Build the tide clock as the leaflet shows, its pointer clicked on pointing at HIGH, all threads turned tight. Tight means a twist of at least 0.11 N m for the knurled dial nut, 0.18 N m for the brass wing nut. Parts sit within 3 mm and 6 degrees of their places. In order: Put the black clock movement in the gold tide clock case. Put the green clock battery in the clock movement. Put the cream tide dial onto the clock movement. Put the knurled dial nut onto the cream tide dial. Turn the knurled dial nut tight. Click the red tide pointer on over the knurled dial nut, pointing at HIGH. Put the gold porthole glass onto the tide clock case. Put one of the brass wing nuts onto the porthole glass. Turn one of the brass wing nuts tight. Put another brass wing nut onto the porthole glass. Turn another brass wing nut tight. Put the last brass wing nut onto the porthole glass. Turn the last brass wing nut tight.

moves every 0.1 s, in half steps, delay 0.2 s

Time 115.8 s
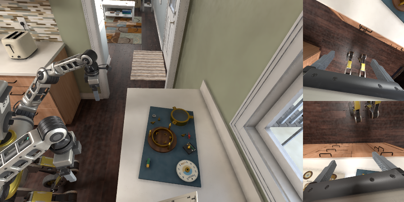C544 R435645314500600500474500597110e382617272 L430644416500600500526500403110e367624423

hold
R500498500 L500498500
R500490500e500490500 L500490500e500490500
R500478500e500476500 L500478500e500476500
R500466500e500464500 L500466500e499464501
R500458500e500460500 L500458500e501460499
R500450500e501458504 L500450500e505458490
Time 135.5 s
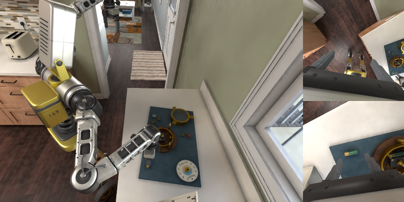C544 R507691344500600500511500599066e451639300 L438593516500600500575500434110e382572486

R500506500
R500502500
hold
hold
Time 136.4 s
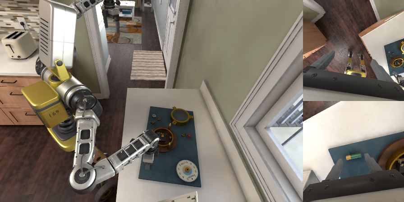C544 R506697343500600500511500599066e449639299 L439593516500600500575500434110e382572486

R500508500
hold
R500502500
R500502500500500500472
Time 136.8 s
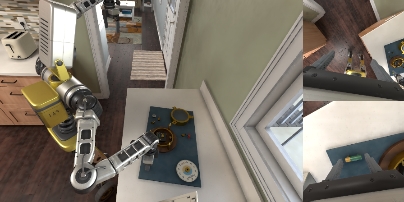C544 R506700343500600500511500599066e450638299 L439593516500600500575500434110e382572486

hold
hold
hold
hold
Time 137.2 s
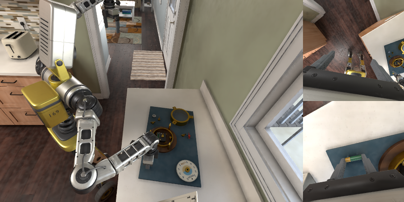C544 R506701343500600500511500599048e450638299 L438593516500600500575500434110e382572486

hold
R501482501
R502464509e503502500
R514452539e538502509
R528448575e577494519
R536454602e607486535
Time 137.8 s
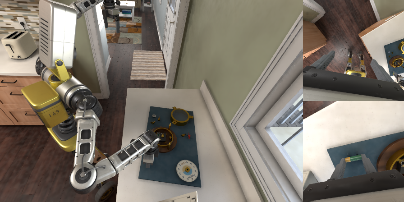C544 R507697344500600500511500599048e450638299 L439593516500600500575500434110e382572486

R540464615e619482551
R542472621
R540482615
R530514586
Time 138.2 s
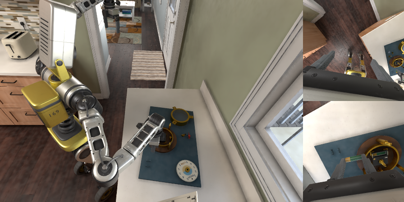C544 R514687364500600499511501599048e471636306 L439593516500600500575500434110e382572486

R517542552
R509538522
R503518506
R500506500
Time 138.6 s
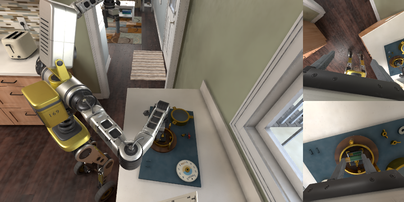C544 R520689383500600499511501599048e488630318 L439593516500600500575500434110e382572486

hold
R500502497500502500500
hold
R500500500
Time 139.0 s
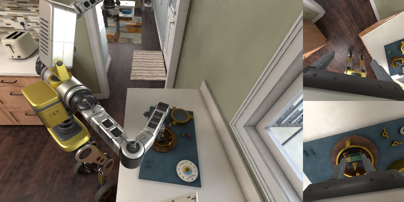C544 R521692383500600500511500599048e489630319 L438593516500600500575500434110e382572486

hold
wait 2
R500510500
R500520500500498500500
R500522500
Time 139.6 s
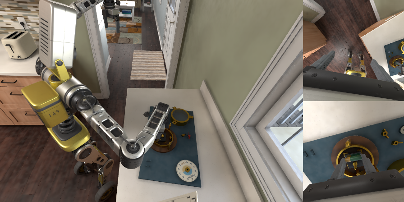C544 R521692383500600500512500599048e489630319 L439593516500600500575500434110e382572486

R500518500
R499512499
hold
hold
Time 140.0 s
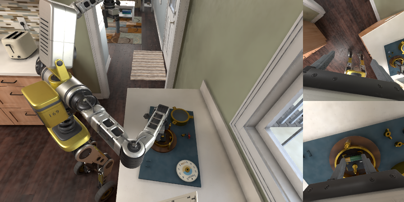C544 R521696383500600500511500599048e489630319 L439593516500600500575500434110e382572486

hold
R499502501500500500510
hold
R500502500
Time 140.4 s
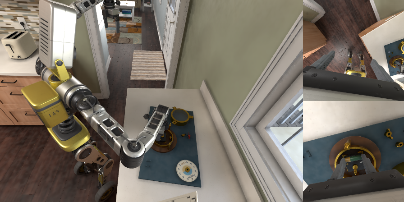C544 R521696383500600500511500599050e489630319 L438593516500600500575500434110e382572486

hold
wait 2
R501480499501502501500
R503456497501510501486
R510436488500542500500
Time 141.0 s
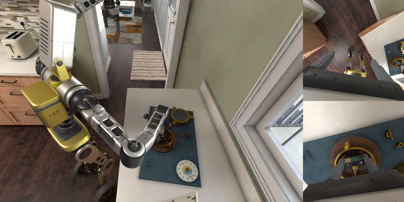C544 R521697383500600500511500599058e489630320 L438593516500600500575500434110e382572486

R518430475499576499500
R530440462500598500500e485508487
R538456452500606500500e486510488
R544472447500608500500e488510490
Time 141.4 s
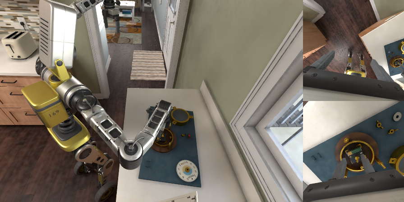C544 R523684381500600500540500592044e487630318 L438593516500600500575500434110e382572486

R545484443500610500500e489506491
R548494440500610500500e490506492
R548498440499608501500e492506494
R548502440499608501500
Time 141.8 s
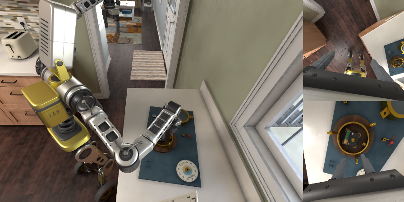C544 R532677369500600500593500536044e485632315 L439593516500600500575500434110e382572486

R548506440499610499500
R547508441499610499500
R547508441499608499500
R547510441499608499500e510498508
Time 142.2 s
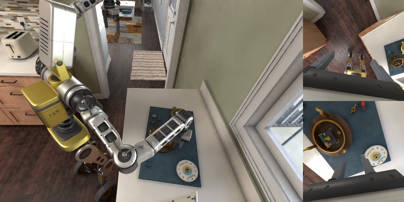C544 R542678356500600500590501457044e484632315 L439593516500600500575500434110e382572486

R547516441500608500500e512502510
R545528446500608500500
R539542451499602499500
R526560466499574499500
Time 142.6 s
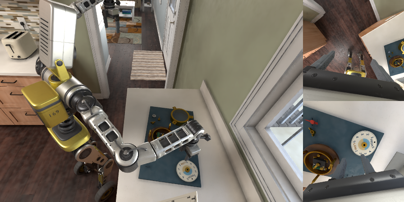C544 R552680344499600500531501405044e486632316 L438593516500600500575500434110e382572486

R515570481499544499500
R506550492500518500500
R503522497500504500500
hold
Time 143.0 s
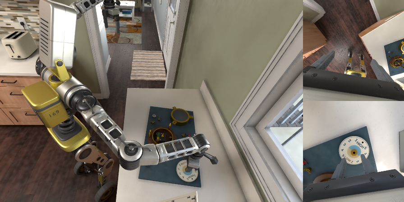C544 R558692336500600500475500403044e488631318 L439593516500600500575500434110e382572486

hold
R499500501
hold
hold
hold
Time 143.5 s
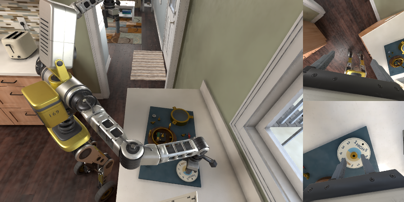C544 R558695336500600500473500404044e489630319 L439593516500600500575500434110e382572486

R501512499500502500500
R500524497
R501526499
R501520499
R500514500
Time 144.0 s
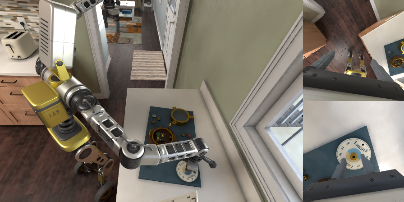C544 R558697335500600500472500404044e489630319 L439593516500600500575500434110e382572486

R500508500
R500504500
R500502500
hold
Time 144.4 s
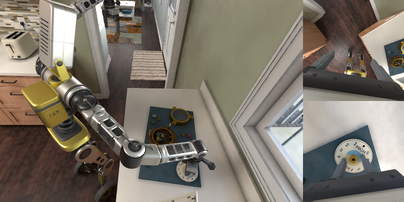C544 R558701335500600500472500404044e489630320 L439593516500600500575500434110e382572486

R500500500500500500470
hold
hold
hold
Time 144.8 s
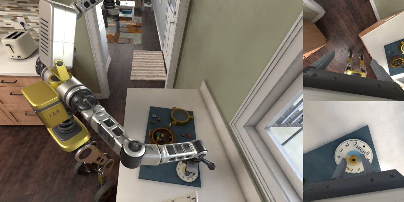C544 R558701335500600500472500404040e489630320 L439593516500600500575500434110e382572486

R500500500
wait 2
R500484500
R499462501500498500500
R491434514500484500500
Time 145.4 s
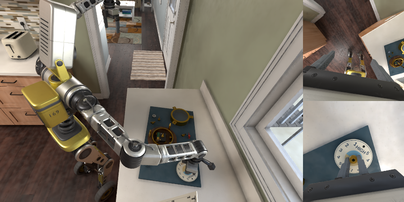C544 R558701335500600500472500404023e490630320 L439593516500600500575500434110e382572486

R480412529500468500500e486508488
R465410554500454500500e485510487
R450424575500446500500e488508490
R438444592499442501500
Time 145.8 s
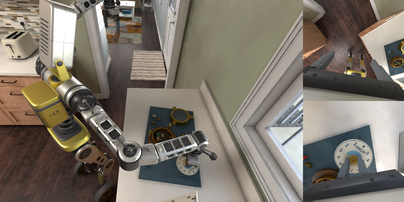C544 R555685339500600500488500401023e487631317 L439593516500600500575500434110e382572486

R433460602500440503500
R430472604500440503500
R428482606501440501500
R428502606501440501500
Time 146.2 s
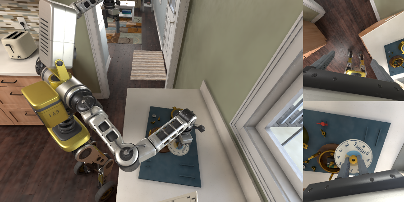C544 R543674359501600499530499405023e486632316 L439593516500600500575500434110e382572486

R434524597501444501500
R456554567501462501500
R479570533501482501500
R491554511501494501500
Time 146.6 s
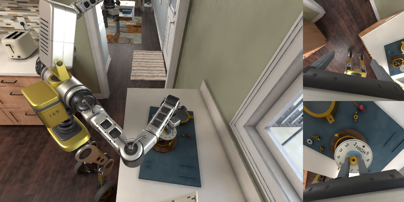C544 R529676380501600500566499425023e489629319 L438593516500600500575500434110e382572486

R497524503
hold
R500502500
hold
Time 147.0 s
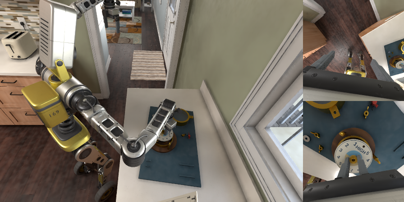C544 R527685382500600500569500428023e490629320 L439593516500600500575500434110e382572486

hold
hold
R499510501
R499520501500498500500
R500524500
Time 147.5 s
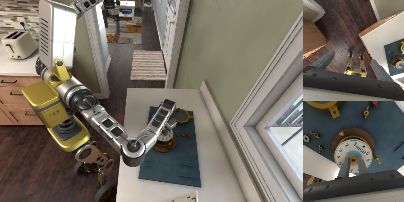C544 R527685382500600500569500428023e490629320 L439593516500600500575500434110e382572486

R500520500
R500516500
R500516500
R500516500
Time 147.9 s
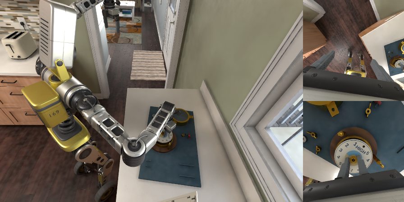C544 R527690382500600500570500428023e490629320 L439593516500600500575500434110e382572486

R500516500
R500510500
hold
hold
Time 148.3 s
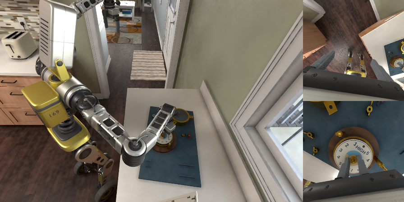C544 R527693382500600500570500428023e491629321 L439593516500600500575500434110e382572486

R500502500500500500511
hold
hold
hold
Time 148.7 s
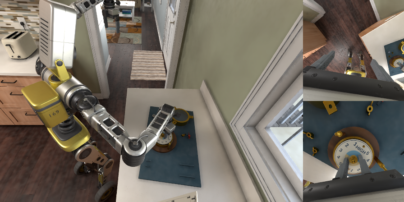C544 R527694382500600500570500428034e491629321 L439593516500600500575500434110e382572486

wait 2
R500478500
R498458504500496500508
R492452526500472500500
R485458554500444500500
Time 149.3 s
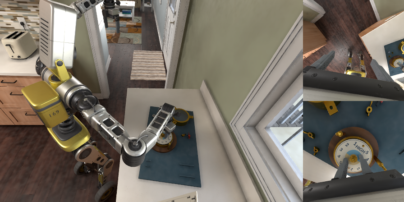C544 R527691382500600500570500429034e490629321 L439593516500600500575500434110e382572486

R481478574500418500500
R479498581499404501500
R476508584499398501500e541480563 Le499500501
R475510585500396500500e538476566
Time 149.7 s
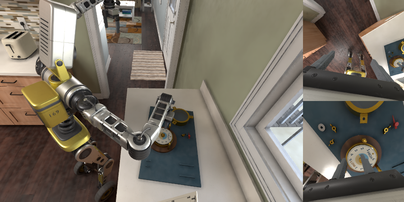C544 R524684394500600500595500468042e495628326 L439593516500600500575500434110e382572486

R476508584501394499500
R476514584501394501500
R478516582501396501500
R478522580500402500500
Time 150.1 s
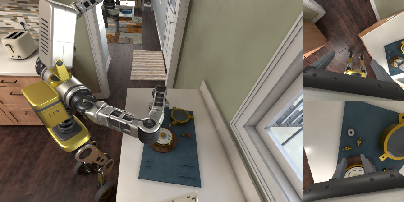C544 R519686413500600500590500543042e504624340 L438593516500600500575500434110e382572487

R483538559500428500500e516500559
R490552536501458501500e509506543
R495540515501482501500
R498518504
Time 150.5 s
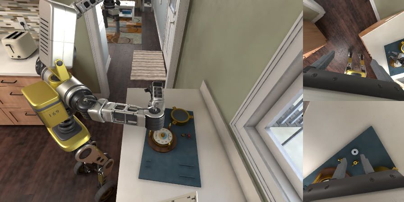C544 R515693427500600499549501587042e509623356 L438593516500600500575500434110e382572487

R501504501501500499500
R501502499
hold
hold
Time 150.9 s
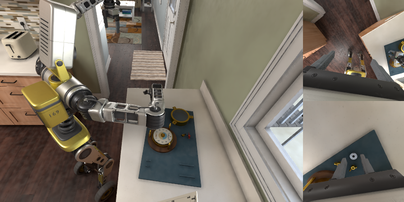C544 R515697429500600500544500590042e510624359 L438593516500600500575500434110e382573486

hold
R500514500500490500500
R501528499500482500500
R501530499500484500500
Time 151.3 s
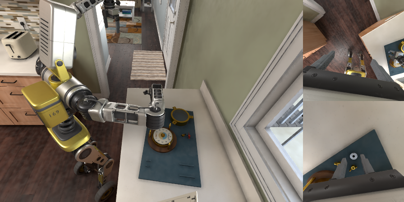C544 R515697428500600500544500590042e509624359 L439593516500600500575500434110e382573486

R503522500
R501514499
R500508500
R500504500
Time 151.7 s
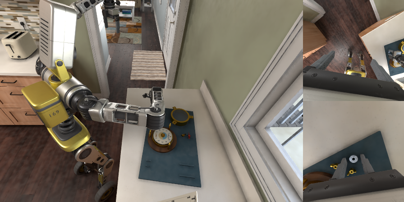C544 R515703428500600500535500594042e510626359 L439593516500600500575500434110e382573486

hold
R500502500
R500500500500500500473
hold
hold
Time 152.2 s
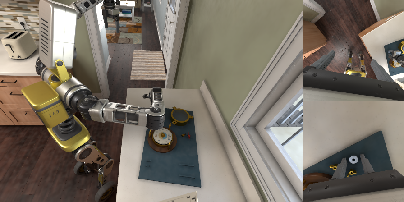C544 R515704428500600500535500594042e510626359 L439593516500600500575500434110e382573486

hold
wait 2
R500486500
R500468494500496500500
R507450472500482500500
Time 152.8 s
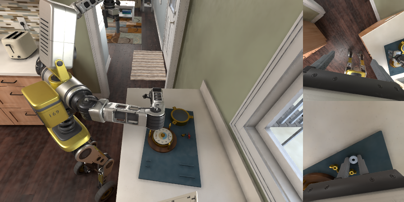C544 R515704428500600500535500594024e510626359 L439593516500600500575500434110e382573486

R515440443500464500500
R524442416500448500500
R527450399499438501500
R529454392499434501500
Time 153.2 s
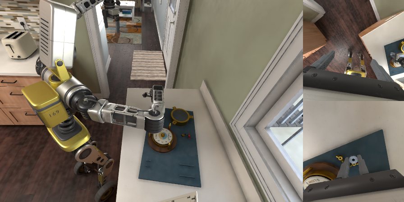C544 R517694422500600501522499597024e508624352 L439593516500600500575500434110e382573486

R531456391497432500500
R529458390499432499500
R529468395500436500500
R521504422499456501500
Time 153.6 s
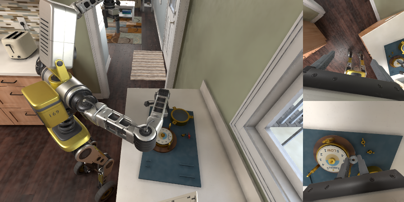C544 R522684400500600501475499597024e499626331 L439593516500600500575500434110e382573486

R513536455497478500500
R507538480
R503518494
R500504500
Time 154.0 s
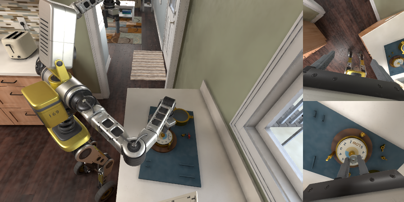C544 R527683383500600500445500583024e491629321 L438593516500600500575500434110e382573486

hold
R500502500
hold
R500500500
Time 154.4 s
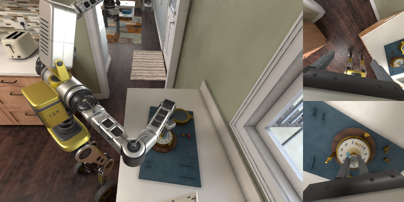C544 R527686382500600500444500583024e490629320 L439593516500600500575500434110e382573486

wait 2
R500510500
R500520500
R503522500
R503518500
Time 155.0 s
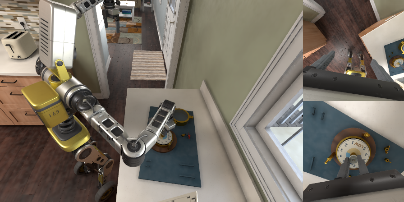C544 R527687382500600500444500583024e490629320 L438593516500600500575500434110e382573486

R500510500
hold
hold
hold
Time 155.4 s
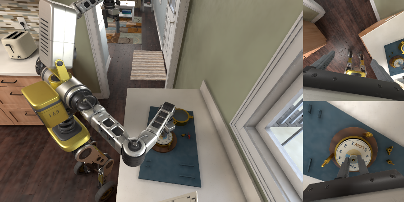C544 R527690382500600500444500583024e490629321 L439593516500600500575500434110e382573486

hold
R500500500500544500500
R500500500500586500500
R500502500500604500500
R500502500500606500500
R500500500500606500500
